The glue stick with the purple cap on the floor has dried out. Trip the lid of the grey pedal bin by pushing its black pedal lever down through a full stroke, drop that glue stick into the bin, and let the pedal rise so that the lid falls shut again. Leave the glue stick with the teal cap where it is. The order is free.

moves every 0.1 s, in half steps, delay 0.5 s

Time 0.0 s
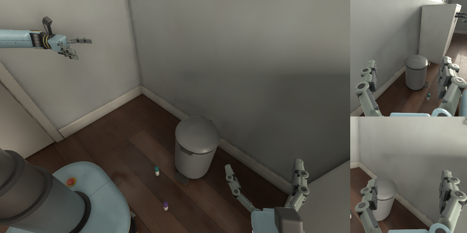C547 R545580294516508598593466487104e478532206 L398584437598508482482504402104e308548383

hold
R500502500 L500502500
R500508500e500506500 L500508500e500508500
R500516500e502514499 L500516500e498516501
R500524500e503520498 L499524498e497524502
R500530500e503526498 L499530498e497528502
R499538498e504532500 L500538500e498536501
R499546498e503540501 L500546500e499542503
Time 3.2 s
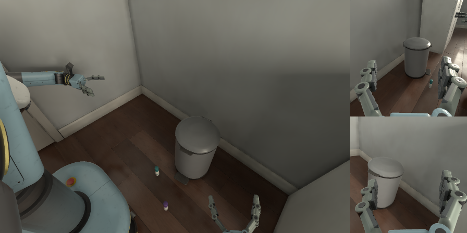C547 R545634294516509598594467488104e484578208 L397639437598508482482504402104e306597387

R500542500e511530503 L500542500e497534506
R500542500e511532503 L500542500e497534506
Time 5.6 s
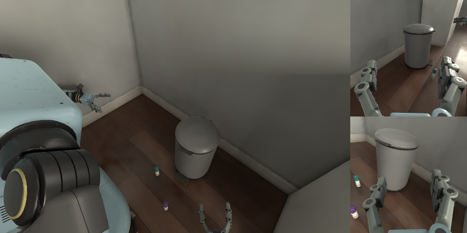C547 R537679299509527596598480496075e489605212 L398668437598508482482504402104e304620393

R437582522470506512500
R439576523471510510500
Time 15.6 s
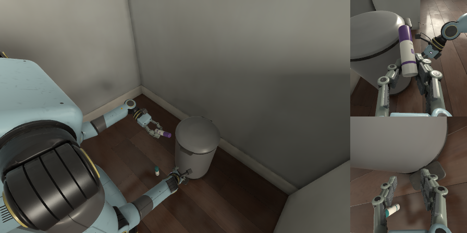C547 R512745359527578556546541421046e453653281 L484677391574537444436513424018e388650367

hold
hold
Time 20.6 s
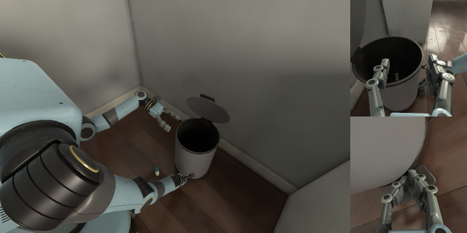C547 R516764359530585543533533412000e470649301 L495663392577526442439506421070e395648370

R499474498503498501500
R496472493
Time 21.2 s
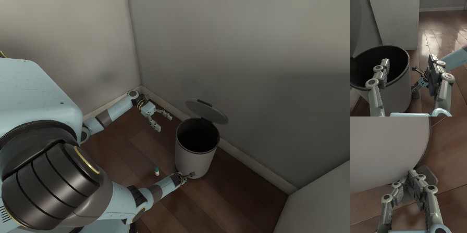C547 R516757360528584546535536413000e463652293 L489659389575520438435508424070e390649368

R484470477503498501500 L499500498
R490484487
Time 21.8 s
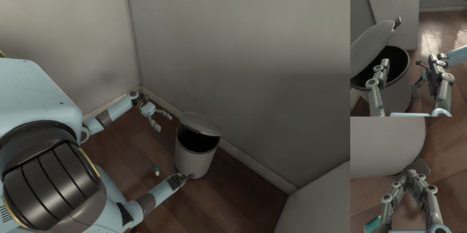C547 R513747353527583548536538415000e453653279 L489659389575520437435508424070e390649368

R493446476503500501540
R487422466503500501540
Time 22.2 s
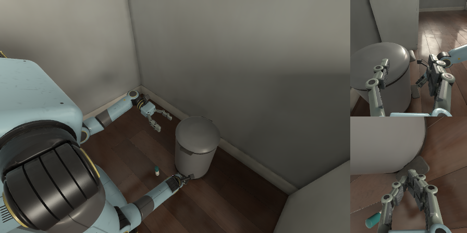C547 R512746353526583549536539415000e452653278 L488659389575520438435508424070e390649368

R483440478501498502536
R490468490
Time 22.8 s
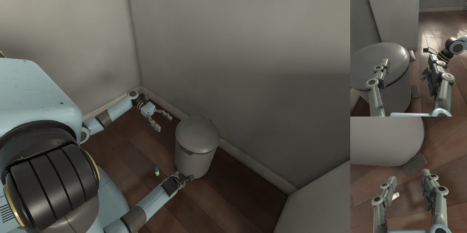C547 R508725344524583551536541416062e443651262 L488659389575520438435508424070e390649368

hold
hold
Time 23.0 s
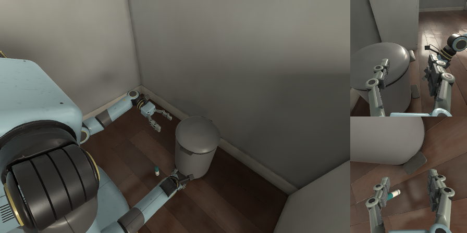C547 R507724344524583551536541416070e443651261 L488659389575520438435508424070e390649368

hold
hold
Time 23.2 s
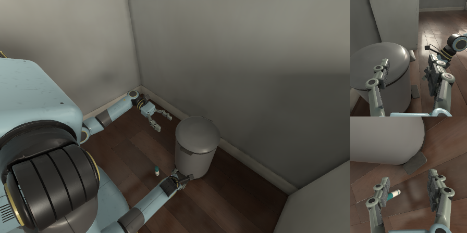C547 R507724344524583551536541416070e443651261 L488659389575520438435508424070e390649368

hold
hold
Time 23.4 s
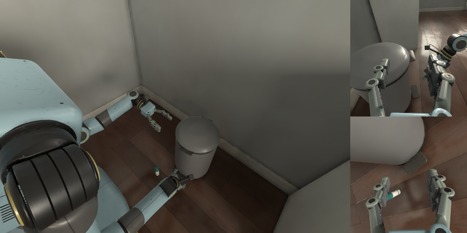C547 R507724344524583551536541416070e443651261 L488659389575520438435508424070e390649368

hold
hold
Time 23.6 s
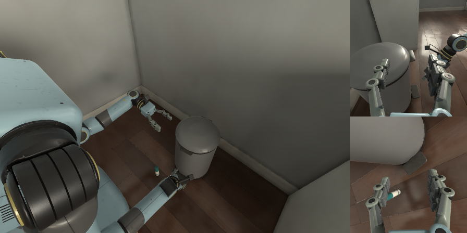C547 R507724344524583551536541416070e443651261 L488659389575520438435508424070e390649368

hold
hold
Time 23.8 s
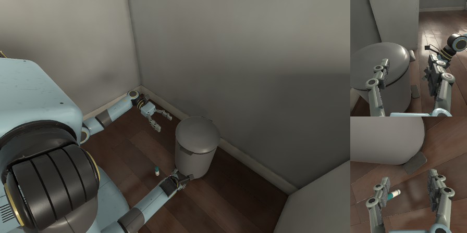C547 R507724344524583551536541416070e443651261 L488659389575520438435508424070e390649368

done
